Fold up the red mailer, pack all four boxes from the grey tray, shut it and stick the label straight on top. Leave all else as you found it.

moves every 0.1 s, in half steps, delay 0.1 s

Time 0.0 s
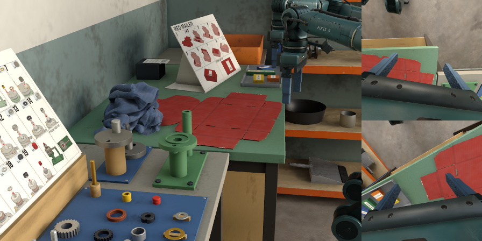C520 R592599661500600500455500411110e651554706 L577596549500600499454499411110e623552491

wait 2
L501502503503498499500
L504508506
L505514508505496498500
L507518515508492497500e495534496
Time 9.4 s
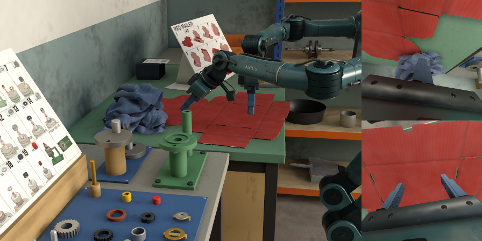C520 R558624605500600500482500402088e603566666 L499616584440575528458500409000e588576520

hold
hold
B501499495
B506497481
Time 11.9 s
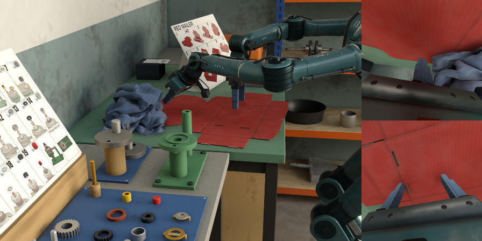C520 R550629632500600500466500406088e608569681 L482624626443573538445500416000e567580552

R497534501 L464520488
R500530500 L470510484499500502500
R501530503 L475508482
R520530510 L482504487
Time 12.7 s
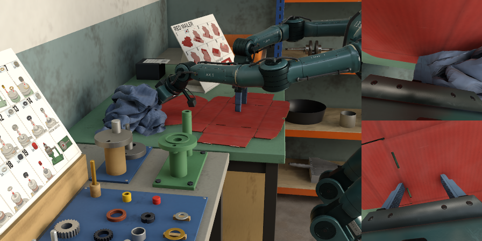C520 R555631634498600500467499406086e609570687 L472628622441572537446500416000e567582561

R494502498499500502500 L501504503
hold
hold
hold
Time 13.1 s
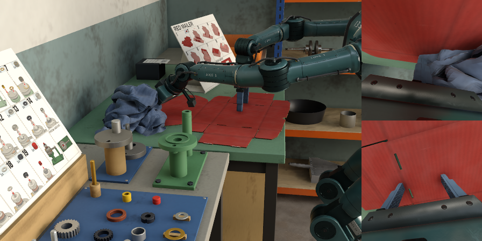C520 R555632635498600500467500406088e609570687 L472629622441572537446500416000e567583561

hold
hold
hold
hold
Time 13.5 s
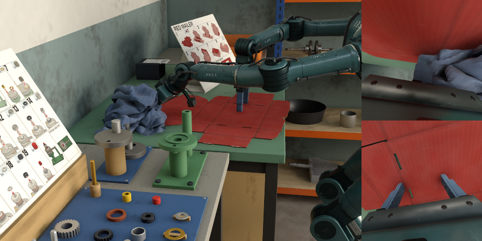C520 R555631635498600501467500406088e609570687 L472628622441572537446500416000e567582561

R500502500
hold
L498502499
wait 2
R486494482498500499500
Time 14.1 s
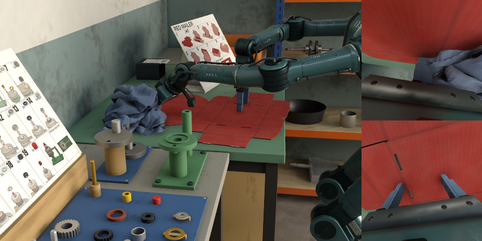C520 R555631635498600501467500406088e609570687 L472628622441572537446500416000e567582561

R468488460
R456488441499500497500
R452496435
R465516450
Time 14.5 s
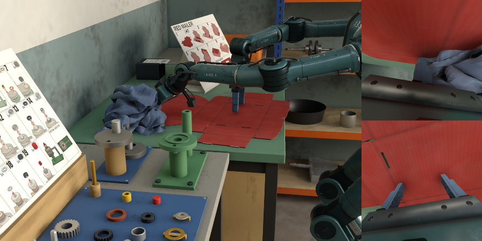C520 R549630627499600500467500406088e607569676 L472628622441572537446500416000e567582561

R483538477500500500500
R507536503
R529532513 L496504500
R548532520 L493506497
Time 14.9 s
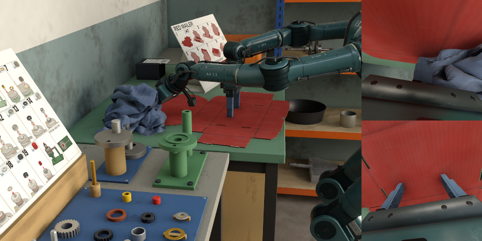C520 R545632621499600500467500406088e607571664 L472628622441572537446500416000e567582561

R499502502500500500500 L499502502
hold
hold
hold
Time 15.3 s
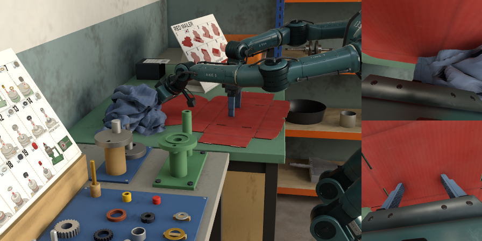C520 R546631622499600501467500406088e607571667 L472628622441572537446500416000e567582561

hold
hold
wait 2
R500508500 L504488501
R500516500499500497500 L506476502
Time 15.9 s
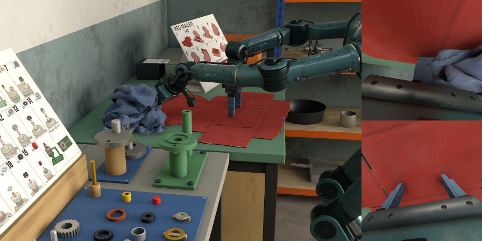C520 R546631622499600500467500406088e607571667 L472628622441572537446500416000e567582561

R500524500 L499476497
R502530501499500497500 L493490495
R509532504 L490500492501500498500
R519532507 L489502494
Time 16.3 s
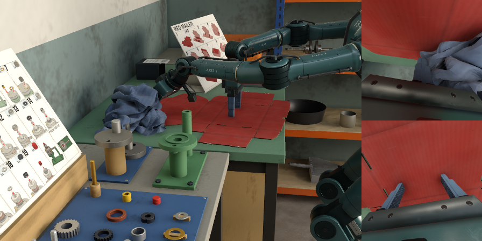C520 R546632622499600500467500406088e607571666 L472624621441572537446500416000e567581560

R528532511 L489502494
R534532513 L489502494
hold
R498502499500500500500 L499502502
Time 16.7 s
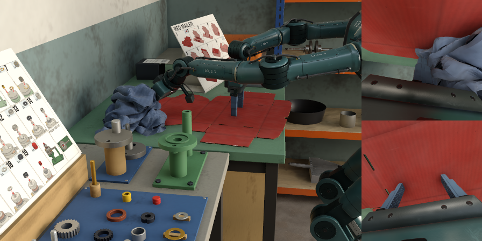C520 R549632623499600500467500406088e607571671 L470624620442572537446500416000e567581561

hold
R497502501
hold
L500502500
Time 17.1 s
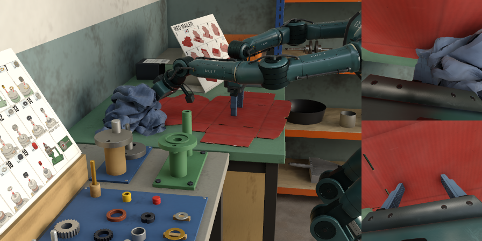C520 R548632623499600500467500406088e607571671 L470624620442572537446500416000e567581561

hold
R500504500
R500510500500498500500
R500514500499498497500
R503516503 L498502499
R507516505 L497504497
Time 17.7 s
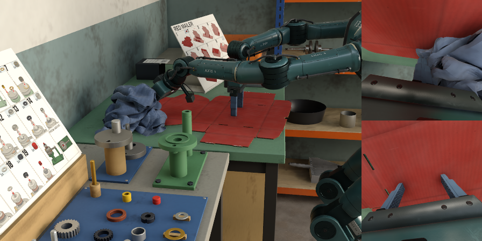C520 R548632623500600500467500406088e607571670 L471624620442572537446500416000e567581561

R512516507 L497504497
R514516508 L497502497
R515516506 L496502499
R515516506 L496502499
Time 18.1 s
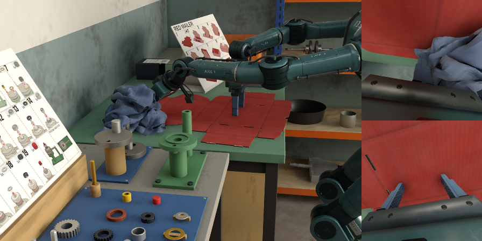C520 R550632624499600500467500405088e607570673 L470624619442572537446500416000e567581561

R517516506 L496502499
R517516506 L496502499
R517516506 L496502499
R517516506 L497502497
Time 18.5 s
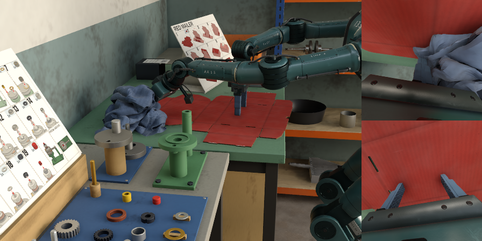C520 R552632625499600500468500405087e607570676 L469625619442572537446500416000e567581562

R517516506 L497502497
R517516506 L497502497
R517516506 L496502499
R517516506 L496502499
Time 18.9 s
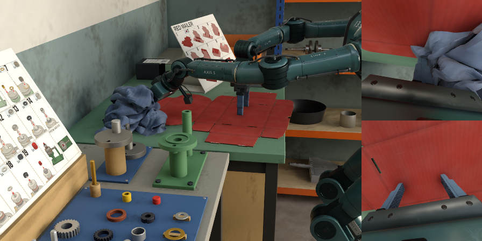C520 R555632626499600500468500405087e607570679 L469625618442572537446500416000e567581562

R517516506 L496502499
R516516508 L497502497
R514516508 L497502497
L497502497
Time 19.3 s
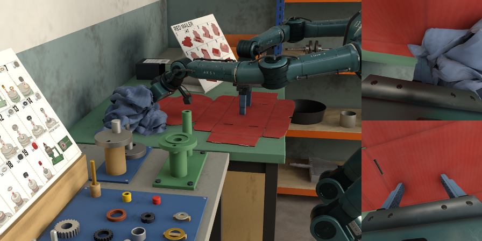C520 R557632627499600500468500405088e608570681 L468625618442572537446500416000e567581562

R507516503
hold
hold
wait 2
L497502501
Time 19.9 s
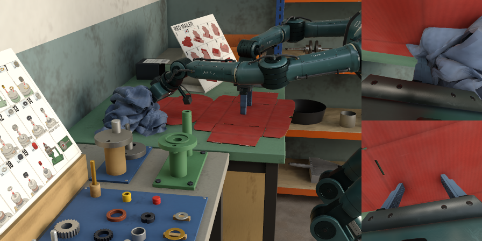C520 R557632627499600500468500405088e608570682 L468625617442572537446500416000e567581562

hold
L497502501
L498502499
hold
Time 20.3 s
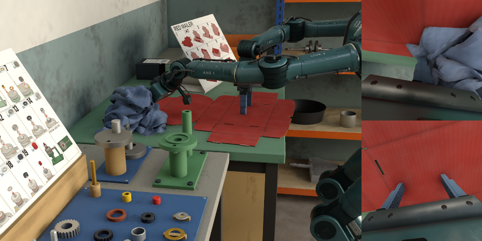C520 R557632627499600500468500405088e608570682 L468625617442572537446500416000e567581563

hold
R506516502501500498492
R509516504 L498504499
R515516506501502498500 L499506497
R517516506 L496506499
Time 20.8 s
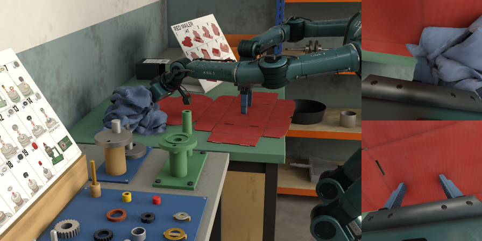C520 R558632627499600500468500405080e608570683 L468625617442572537446500416000e567581563

R517516506499502497500 L497506497
R498500499500500500500 L500500500
L500500500
hold
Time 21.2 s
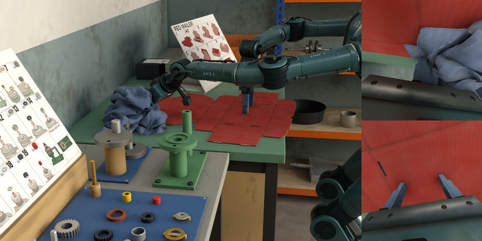C520 R559631627499600501467500406079e608570684 L468626617442572537446500416000e567581563

hold
hold
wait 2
R504478500 L523482507
R515458499500500500460 L551466513
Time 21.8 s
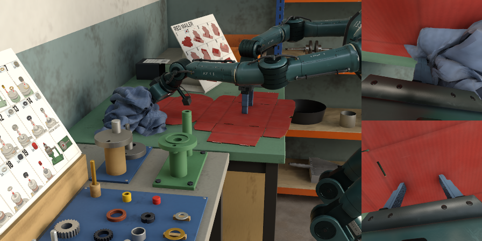C520 R558631627499600500467500406080e608570684 L468626617442572537446500416000e567581563

R551466496501502503460 L570462512497498497500
R586488494502506505460 L584470510493498491540
R605502495502508505460 L601484504490498481540
R614504494502508505460 L617498495485496473540
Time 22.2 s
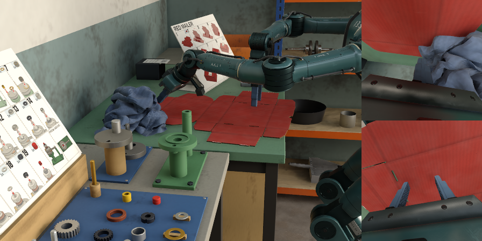C520 R569625627497600501465500406056e610566690 L481618620443574535447500415000e567579549

R614504492502506505460 L627506492480494467540e504482472
R616504493502506505462 L633508493479494464540e503480480
R614506494503508503500 L634508491480494462540e500480489
R607506494503508503500 L635508489480494462540
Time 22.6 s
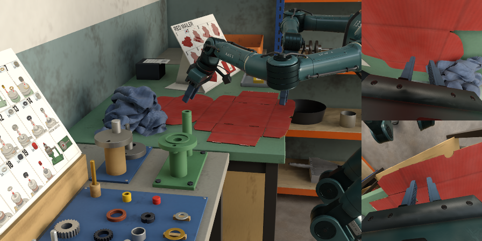C520 R593626625492600503461499408020e612564697 L507618619459588523451500413037e569575542

R566504495 L633506488480494462540
R524500498 L636506492480496462534
L633508493479496464500
R500502500 L625508492480496467500
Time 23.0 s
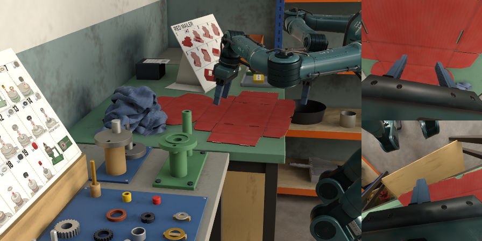C520 R608626625490599504458500409000e612564697 L536620617483598509455501411073e569574541

L579502494487496478500
L531500497
hold
hold
